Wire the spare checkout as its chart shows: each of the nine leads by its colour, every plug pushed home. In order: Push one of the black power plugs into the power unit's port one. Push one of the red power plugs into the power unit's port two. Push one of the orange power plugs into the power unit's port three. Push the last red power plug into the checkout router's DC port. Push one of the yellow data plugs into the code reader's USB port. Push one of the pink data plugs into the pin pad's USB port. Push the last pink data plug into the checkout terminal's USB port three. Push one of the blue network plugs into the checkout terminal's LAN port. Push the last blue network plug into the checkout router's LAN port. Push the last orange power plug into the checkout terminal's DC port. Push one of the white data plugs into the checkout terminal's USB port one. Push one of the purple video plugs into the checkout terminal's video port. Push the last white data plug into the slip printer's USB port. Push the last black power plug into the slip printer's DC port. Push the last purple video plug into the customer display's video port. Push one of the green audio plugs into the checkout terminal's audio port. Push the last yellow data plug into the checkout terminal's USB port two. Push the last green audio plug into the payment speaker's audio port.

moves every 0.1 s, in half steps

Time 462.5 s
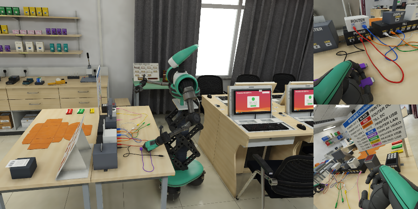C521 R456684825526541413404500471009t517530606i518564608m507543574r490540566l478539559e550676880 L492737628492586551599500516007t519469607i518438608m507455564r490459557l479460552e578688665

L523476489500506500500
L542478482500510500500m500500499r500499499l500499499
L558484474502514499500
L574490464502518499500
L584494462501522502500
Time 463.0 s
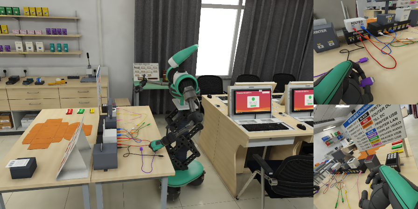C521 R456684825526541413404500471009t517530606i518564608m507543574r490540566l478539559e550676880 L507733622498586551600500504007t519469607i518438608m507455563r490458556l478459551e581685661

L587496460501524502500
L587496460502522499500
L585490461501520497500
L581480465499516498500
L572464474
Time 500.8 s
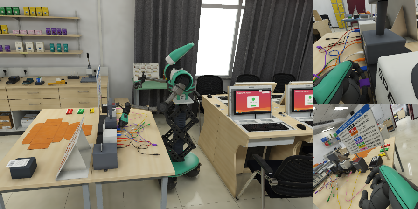C521 R452683862526541413404500472009t517530606i518564608m507543574r490540566l478539559e545677917 L419732707450584481468502595006t512467606i517436609m507455563r490457555l478459551e519691731

L485498496501502502500
hold
hold
R489506510504506500500t500497500i499503500 L489498496t509474483i507529478
R481512525510512502500 L492498497t508480488i505524484m500500503r500501502l500501501e499494489
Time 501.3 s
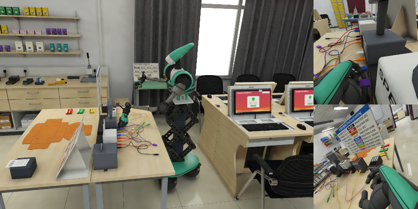C521 R451684863524542413404500473009t517530606i518564608m507543574r490540566l478539559e545676917 L419732707449584482468501595006t512467606i517436609m507455563r490457555l478459551e519691731

R467522547518520505500 L495496498t506494497i502509494m500501506r500501504l501501503e498494487
R456530566527530505500 L495494498t505505502i500498498m499501510r500502508l501502507
R444540587535540503500 L495490498t505507502i499496498m500501508r500501505l500501505
R438544601541548502500 L500482500t504507502i499495499m500500506l500501503
R435548609542550500500 L511476504t501503500i499497500r500500502l500500502
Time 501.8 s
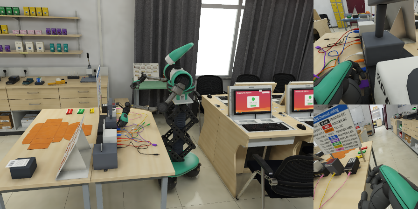C521 R440692879503560420400501498013t517527606i517567608m507543574r490540566l478539559e547672920 L418731707449584482469501595012t517472607i517434607m506457573r490459562l478461557e519690729

R436546607543550497500 L517464503500502500500
R442542595539544494500e476448527 L524446504499508503500t499499499i500501500r500500502
R449534578532538493500 L534428506499514503500r500500502l500500502
R463524558523528493500 L544412508500522504500
R478514537516518497500 L553400508499528507500e559506447
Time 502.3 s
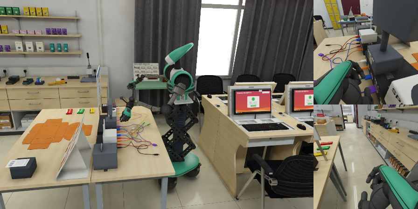C521 R424704905480583449407501537013t517527606i517567608m507543574r490540566l478539559e541661925 L425714708445583487478501598014t517474607i517433608m507457575r490459565l478461559e528693722

R491506518508510498500 L558394510498532510500e564500440
L560394509499536512500e565494442
R500500500 L559406507502542513500e574492442
L559422507502546513500
L556446506503552514500
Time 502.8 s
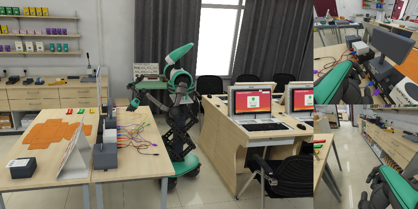C521 R423705908479585452409500541013t517527606i517567608m507543574r490540566l478539559e540660926 L440689711436576507511501599014t517473607i517433608m507457575r490459566l478461560e546692707

L553466508506558517500
L550484507509564518500
L550494507511568517500
L550500507512568516500
L547500506515566517500
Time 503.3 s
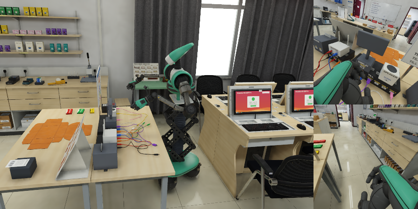C521 R423705908479585452409500541013t517527606i517567608m507543574r490540566l478539559e540660926 L454684714441565548563500578014t517473607i517433608m507457575r490459566l478461560e577683696

L544500503518562514500e568440476
L540498501517558512500e537472493
L540498501519558511500e510508511
L542500504520562510500e486524513
L540498505520560508500
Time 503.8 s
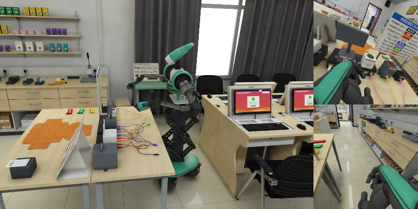C521 R423705908479585452409500541013t517527606i517567608m507543574r490540566l478539559e540660926 L466684717471551581594500534014t517473607i517433608m507457575r490459566l478461560e586678695

L538498504518554505500
L530500501514542502500
L521500501510528502500
L511500499506516499500
L504500500504508498500
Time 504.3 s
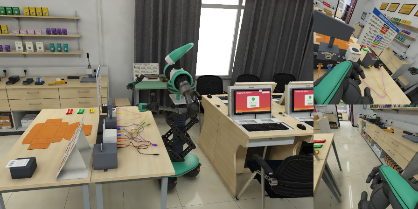C521 R423705908479585452409500541013t517527606i517567608m507543574r490540566l478539559e540660926 L473683718497542591600500504014t517473607i517433608m507457575r490459566l478461560e579679694

hold
hold
L500500500
B500502500
B500506500
B500512500
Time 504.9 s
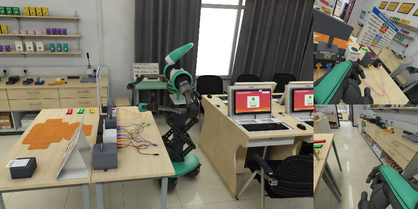C521 R423705907479585452409500541013t517527606i517567608m507543574r490540566l478539559e541660925 L474683717499541591600500501014t517473607i517433608m507457575r490459566l478461560e579679693

B500517500
B500521500
B500525500
B500530500
B500534500
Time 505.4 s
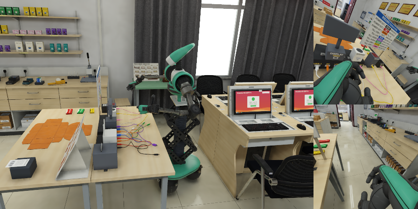C521 R425705896479585452409500541013t517527606i517567608m507543574r490540566l478539559e542660913 L476683706499541591600500501014t517473607i517433608m507457575r490459566l478461560e581679682

B500538500
B500542500
B500546500
B500550501
B500553501
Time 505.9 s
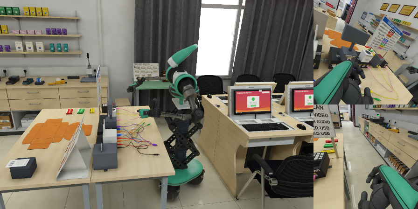C521 R428705876479585452409500541013t517527606i517567608m507543574r490540566l478539559e545660891 L479683686499541591600500501014t517473607i517433608m507457575r490459566l478461560e584679659

B500555500
B500558500
B500561500
B500562500
B500564500
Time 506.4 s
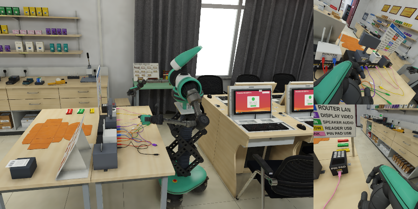C521 R433705843479585452409500541013t517527606i517567608m507543574r490540566l478539559e550660861 L484683653499541591600500502014t517473607i517433608m507457575r490459566l478461560e589679629

B500565500
B500566500
B500566500
B500567501
B500567501
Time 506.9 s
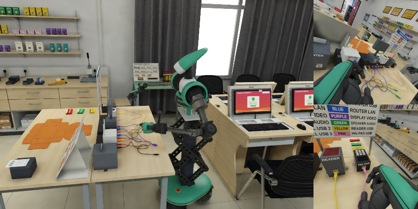C521 R437705812479585452409500541013t517527606i517567608m507543574r490540566l478539559e555660827 L488683622499541591600500502014t517473607i517433608m507457575r490459566l478461560e594679595

B500567500
B500566500
B500564500
B500562500
B500560500
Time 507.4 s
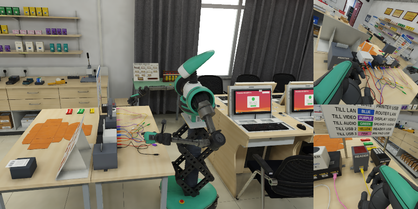C521 R443705775479585452409500541013t517527606i517567608m507543574r490540566l478539559e560660793 L494683585499541591600500502014t517473607i517433608m507457575r490459566l478461560e599679562

B500558501
B500556500
B500554500
B500550500
B500546500
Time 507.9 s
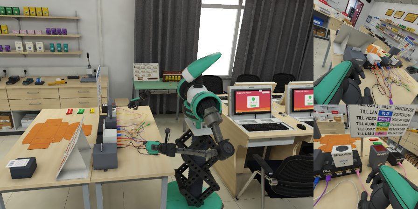C521 R447705746479585452409500541013t517527606i517567608m507543574r490540566l478539559e564660765 L499683557498541591600500502014t517473607i517433608m507457575r490459566l478461560e604679534

B500543500
R500502504500500500500 B500539500
B500535500
B500530500
B500526501
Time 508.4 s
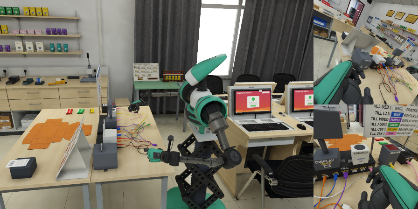C521 R450705729479586453409500541013t517527606i517567608m507543574r490540566l478539559e568660746 L501683539498541591600500502014t517473607i517433608m507457575r490459566l478461560e607679514

R499500503 B500522500
B500517500
B500512500
B500507500
hold
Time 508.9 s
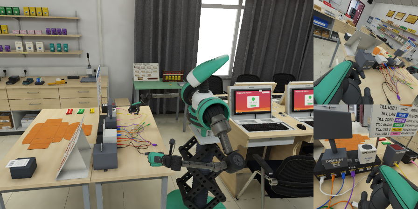C521 R451705719479586453409500540013t517527606i517567608m507543574r490540566l478539559e569660738 L503683529498541591600500502014t517473607i517433608m507457575r490459566l478461560e608679506

hold
R503514501
R505528496500498500500
R509550491
R509566487500498500500
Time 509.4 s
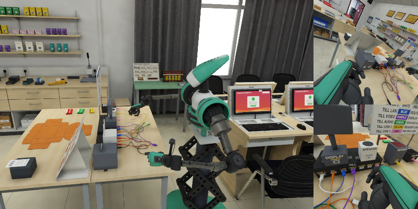C521 R452710719480585452408500540013t517527606i517567608m507543574r490540566l478539559e569661737 L503683529498541591600500502014t517473607i517433608m507457575r490459566l478461560e608679506

R508584485500496500500
R506590481
R502580481
R498562481
R497540486
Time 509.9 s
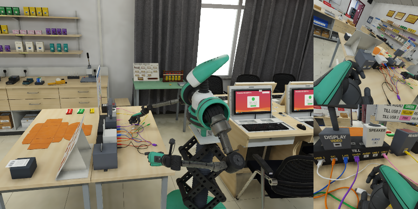C521 R453731714481585452407500538013t517527606i517567608m507543574r490540566l478539559e567669733 L503683530498541591600500502014t517473607i517433608m507457575r490459566l478461560e608679506

R497524490
R497512495
R499504498
hold
hold
R501500502
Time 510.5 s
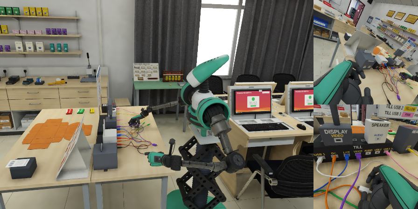C521 R452734713480585452408500538013t517527606i517567608m507543574r490540566l478539559e566672731 L503683529498541591600500502014t517473607i517433608m507457575r490459566l478461560e608679506

R501504502500498500500
R499508503
R498510501e494498501
R500512500
R501510502
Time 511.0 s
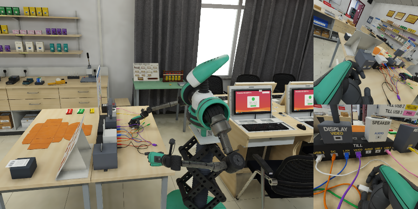C521 R452736713481586452407500537013t517527606i517567608m507543574r490540566l478539559e566672731 L503683529498541591600500502014t517473607i517433608m507457575r490459566l478461560e608679506

R500508500
R500508500
R500508500
R500508500
R500498500
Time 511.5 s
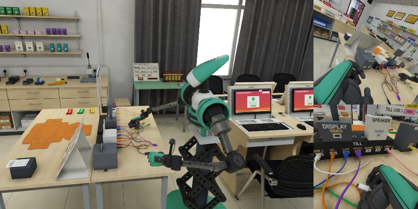C521 R452738713481585452407500537013t518527606i517567608m507543574r490540566l478539559e565673731 L503683529498541591600500502014t517473607i517433608m507457575r490459566l478461560e608679506

hold
hold
hold
Rt499500501
hold
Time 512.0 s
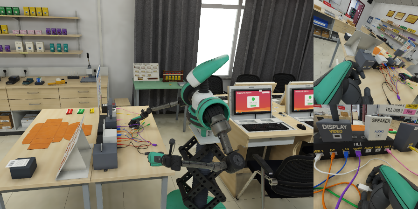C521 R452738713481585452407500537013t518527606i517567608m507543574r490540566l478539559e565672731 L503683529498541591600500502014t517473607i517433608m507457575r490459566l478461560e608679506

R501500497
R500502496
R498502496
R498504496
Rt500501499
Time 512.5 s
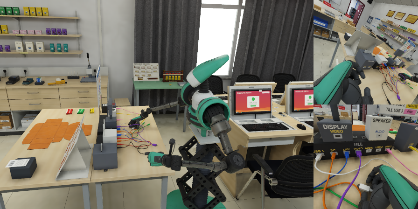C521 R452738713481585452407500537013t517527607i517567608m507543574r490540566l478539559e565673731 L503683530498541591600500502014t517473607i517433608m507457575r490459566l478461560e608679506

R499506498
R500500500
Rt501501500
Rt501500500
hold
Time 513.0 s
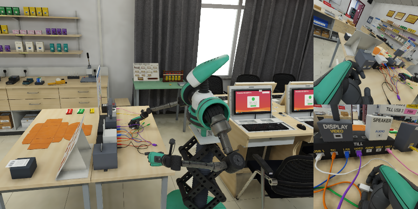C521 R452738712481585452407501537013t517527606i517567608m507543574r490540566l478539559e565673731 L503683529498541591600500502014t517473607i517433608m507457575r490459566l478461560e608679506

hold
hold
hold
Rt500505500i500495500
hold
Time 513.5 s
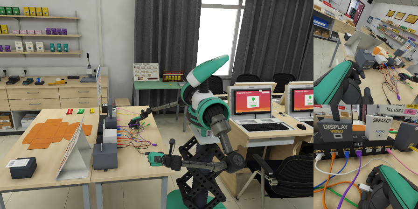C521 R452738712481585452407500537012t517528606i517566608m507543574r490540566l478539559e565673731 L503683529498541591600500502014t517473607i517433608m507457575r490459566l478461560e608679506

Ri500495500
Ri501495500
Rt500502500i501495500
Rt500502500i501495500
Rt500503500i500499500
